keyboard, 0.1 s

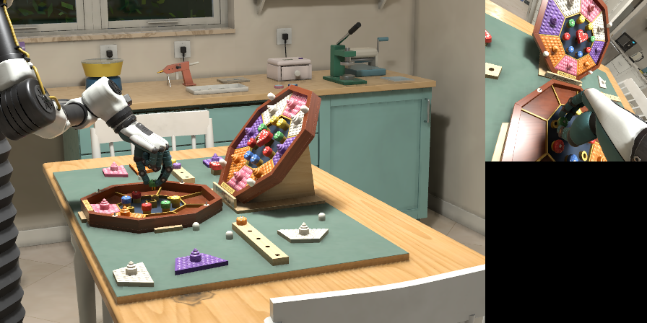R -214 476 1809, 0 100 0, 98 0 -18, 14, tips 15 30 124, 24 58 126, 6 59 125, -10 42 56, -22 42 51. Base. Camera 1331, 0 24 97, 100 2 0

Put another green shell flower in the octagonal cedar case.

> f2 x14
